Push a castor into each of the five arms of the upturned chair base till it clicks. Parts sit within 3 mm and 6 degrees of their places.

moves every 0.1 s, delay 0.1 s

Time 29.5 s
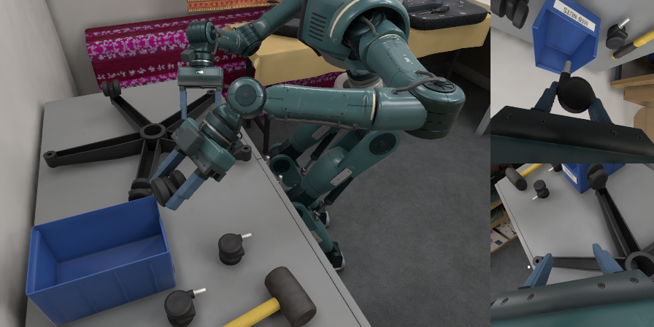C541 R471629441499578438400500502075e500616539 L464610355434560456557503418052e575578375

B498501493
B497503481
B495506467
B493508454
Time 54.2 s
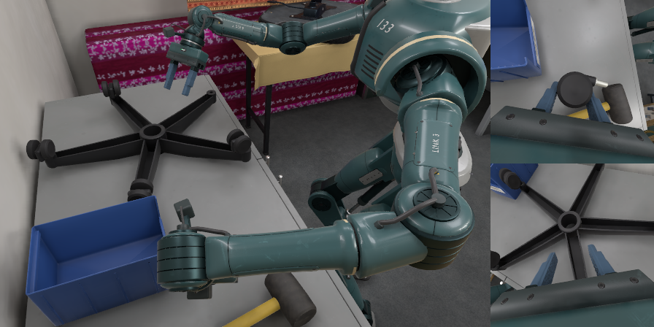C541 R449630478466578448417500555059e537609526 L486641339511588546599492492050e555585320

L521490533508538497500
L520493533509538499500
L518496533510537501500
L517499532510537503500
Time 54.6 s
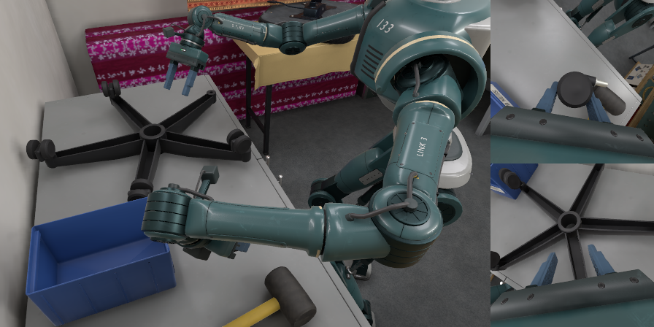C541 R449630478466578448417500555059e537609526 L496637355542581540574495433050e547591324

L518502532508537505500
L517505532507537506500e490505506
L516509531506537507500
L514511530504536508500
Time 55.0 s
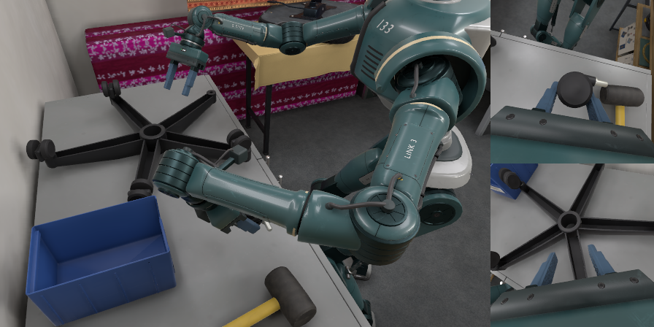C541 R449630478466578448417500555059e537610526 L504639369553582521525508404050e543594327

L513514528501536509500e488506509
L513518527499536508500e485504511
L512520527497536507500e480501514
L510522525496535505500e476497517
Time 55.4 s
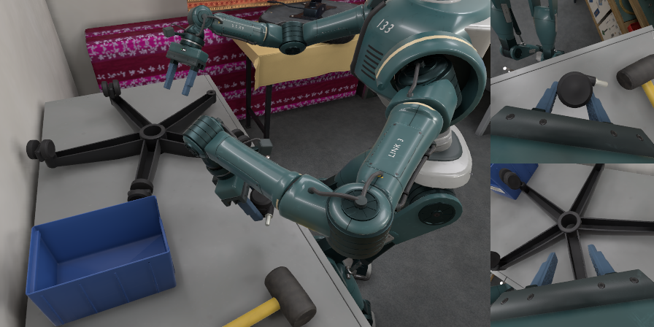C541 R449630478466578448417500555059e537609526 L510646380548588496476509403050e539596330

L508523521495530503500e476496518
L506522515495523502500e480498517
L504519509497515501500e487502513
L502516505498507501500
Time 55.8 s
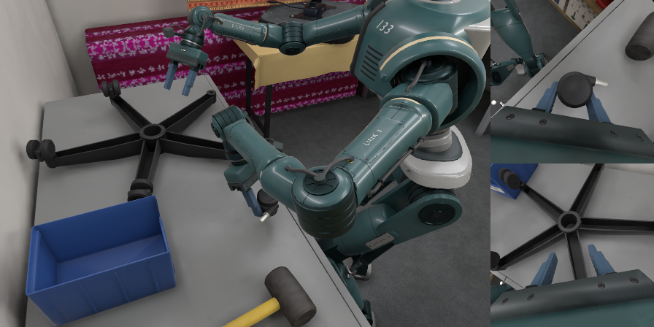C541 R449630478466578448417500555059e537610526 L513657389537588470436501423050e528595339

L500514502
L500513500500500500500
L500510500
L500506500
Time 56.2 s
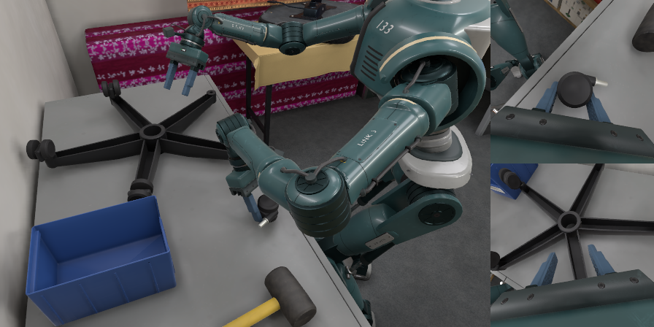C541 R449630478466578448417500555059e537610526 L514662389536588469435500424050e527598341

hold
L500500500
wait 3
R500500500500500500526 L500500500500500500520
hold
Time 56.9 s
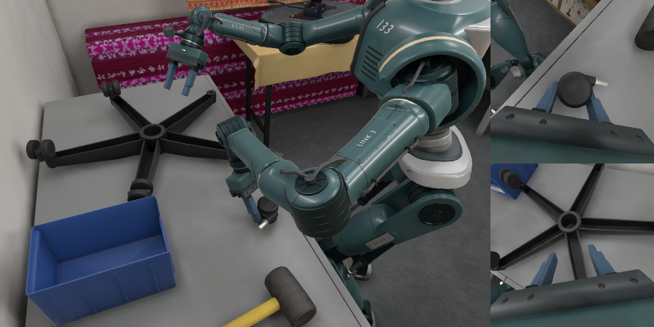C541 R449630478466578448417500555059e537610526 L514663389536588469435500424050e527598341

hold
hold
hold
hold
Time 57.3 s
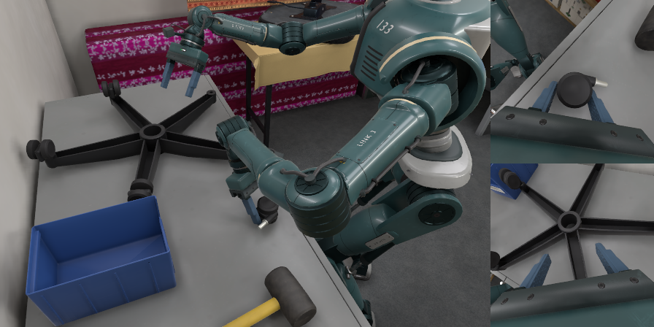C541 R449630478466578448417500555085e537610526 L514663389536588469435500424066e527598341

hold
hold
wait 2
R502498497 L499493501500499500500
R507494492 L498481502501497501500
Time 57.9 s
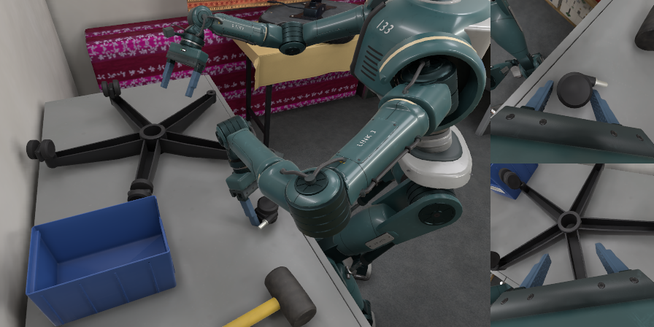C541 R449629477466578448417500555085e537610526 L513662389536588470435500424070e527597341

R514490485499500501500e504509499 L496469503504490503505
R519485478499501501500 L493460504508480504500
R523483473 L491460504511471504500
R524483471499501501500 L490467503512465503500
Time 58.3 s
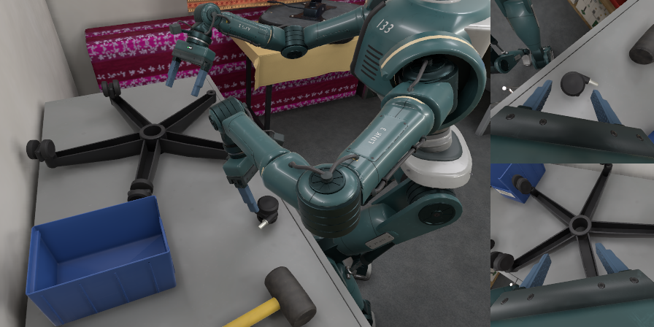C541 R457623468464577448417500556085e539613526 L510646391537592490459506409075e532591335

R525485471 L490473503512462501500
R526485470499501501500 L490477503511461498500
R526487469499502501500 L490481502510461495500
R526490470498502500500e501508488 L490483501510461493500
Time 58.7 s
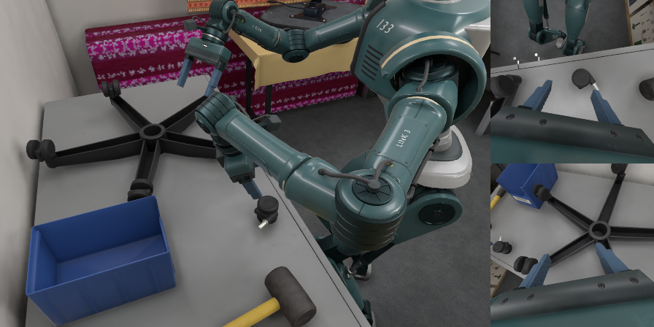C541 R467617457462576447418499558085e539615525 L506636392534591522510520403075e539588328

R526492470498501500500e502509486 L489485500508461491500
R527494469499501501500 L489486500506461488500
R527498468499501501500 L489488499505461487500
R527500468498501501500 L488489498503462486500
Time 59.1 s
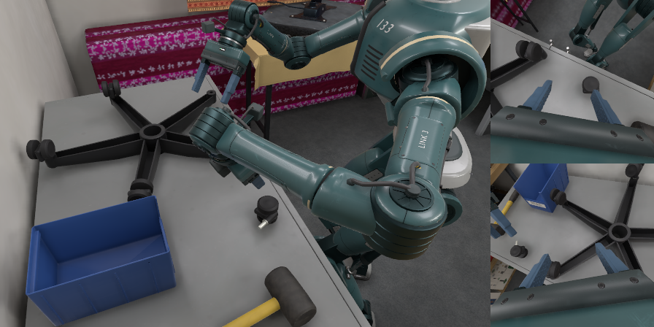C541 R480614441459574446420499560085e540619518 L501629392523582553572522434075e550584322

R527502469499501501500 L488490497501464486500
R527505468499501501500 L488492497500463486500
R526508469499501501500 L488493496499463487500
R526511470498501500500e507513481 L488494496498464489500
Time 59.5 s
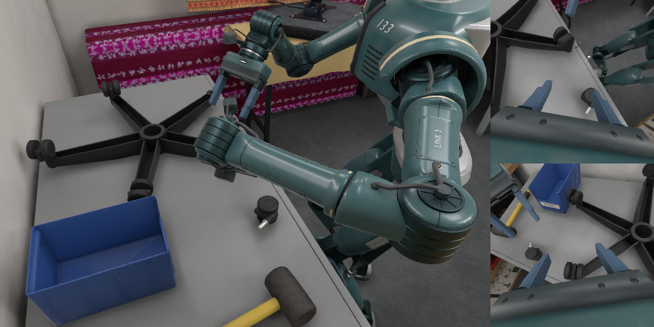C541 R490616429457572446421499561085e541622513 L496626391509578561597506478075e555582320

R526513470498502500500e509514480 L488495495496465491500
R526516470499502501500e509513482 L488496495496464492500
R525518471499501501500e506508487 L488496494496464494500
R524518472499501501500e500500494 L488497494496465496500
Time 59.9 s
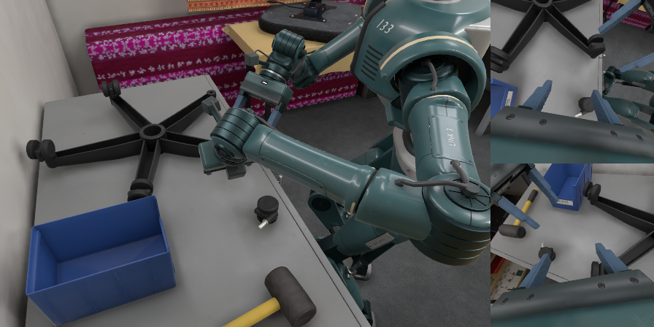C541 R502622415455571445422499563085e544627504 L491624389487582556595493532075e560580318

R523521472499501501500e496495497 L488496493497465498500
R521523473e495493497 L488496493497465501500
R519525473499501501500e494492495 L488496492498466504500
R517527474e496494492 L488495492499467506500
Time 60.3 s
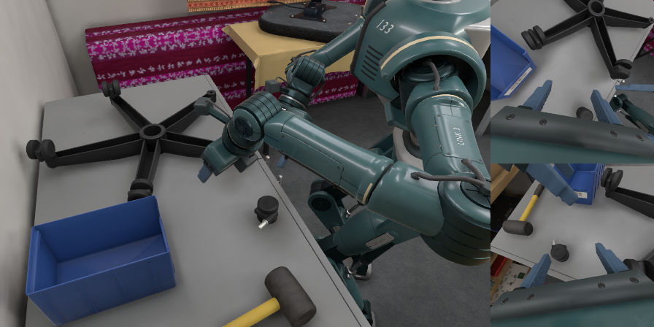C541 R513633401453569445424499565085e543625501 L485621386459584536561496579075e564578317

R513527478499500500500e500498491 L489495492500470506500
R508525482499500500500e499497493 L490495493501474507500
R503521488e499497495 L492496494501480507500
R500514492e500500497 L494497496501487505500
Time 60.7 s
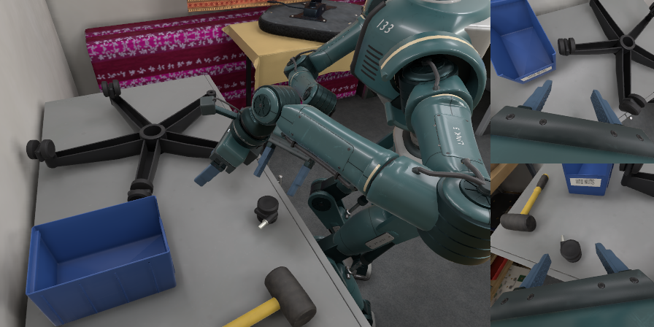C541 R516645393452568445424499565085e542624497 L480619383440578517527500596075e563579317

R499508496 L496498498501493503500
hold
hold
hold
hold
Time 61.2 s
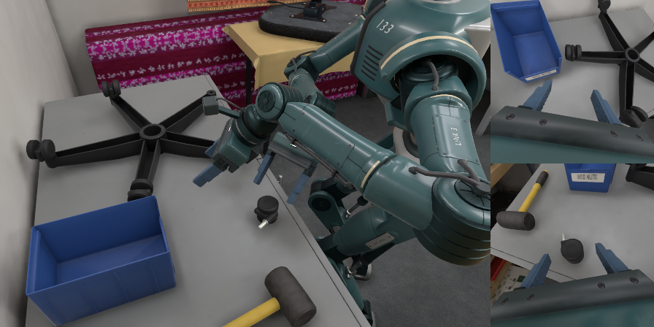C541 R516647392452568445424499565085e542624497 L479619382437576514521499598075e562579317

hold
L500501500
hold
R499500500
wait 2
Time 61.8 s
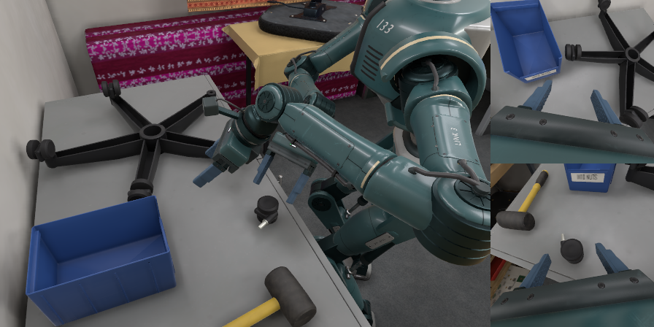C541 R516647392452568445424499565085e542624497 L479619382437576514521499598075e562579317

R499507496499501500500
R497515492
R495521490
R493523489
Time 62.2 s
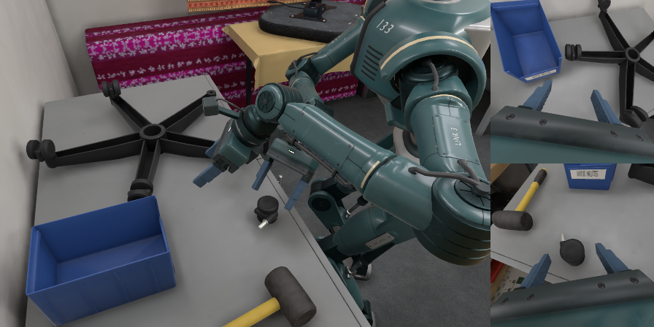C541 R515651390452568445425500566085e543625495 L479619382437576514521499598075e562579317

R494522491
R495518493500501500460
R496511496500501500460
R498506498500500500460
